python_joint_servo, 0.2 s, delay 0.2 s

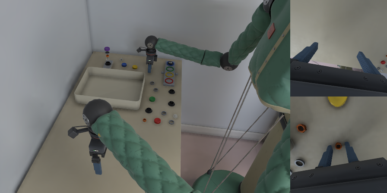R joints 3 27 8 92 26 -98 -7, 635 -563 817, 0 0 -100, 0 -100 0, 35. L joints 47 57 -54 108 68 -94 43, 716 368 1075, 0 0 -100, 0 -100 0, 110. Torso joints 916. Base. Camera 543 867 1803, 6 -75 -65, -99 -12 4
right.servo_j([0.057, 0.468, 0.142, 1.604, 0.460, -1.711, -0.114])
right.gripper.move(0.035)
left.servo_j([0.816, 0.998, -0.944, 1.882, 1.193, -1.644, 0.744])
left.gripper.move(0.110)
torso.move(0.916)
base.move(0.000, 0.000, 0.000)

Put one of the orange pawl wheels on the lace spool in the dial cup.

right.servo_j([0.056, 0.469, 0.143, 1.610, 0.459, -1.715, -0.112])
right.gripper.move(0.007)
